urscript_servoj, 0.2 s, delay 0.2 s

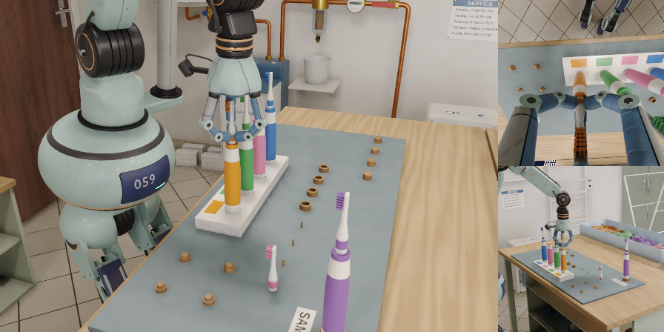R joints 7 8 114 1 52 -85, 389 -49 179, -4 0 -100, 22 97 -1, 8, tips 0 -13 132, 10 6 132, -10 5 132. Torso joints 280. Base. Camera 895 -604 486, -58 69 -43, 76 64 0
servoj([0.1235, 0.1480, 1.9972, 0.0184, 0.9092, -1.4806])
rq_move(241)
set_thumb([0.000, -0.013, 0.132])
set_index([0.010, 0.006, 0.132])
set_middle([-0.010, 0.005, 0.132])
set_torso([0.280])
set_base([0.000, 0.000, 0.0000])

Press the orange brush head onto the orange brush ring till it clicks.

servoj([0.1232, 0.1582, 2.0038, 0.0185, 0.8932, -1.4805])
rq_move(255)
set_thumb([0.000, -0.009, 0.129])
set_index([0.004, 0.002, 0.127])
set_middle([-0.003, 0.001, 0.128])
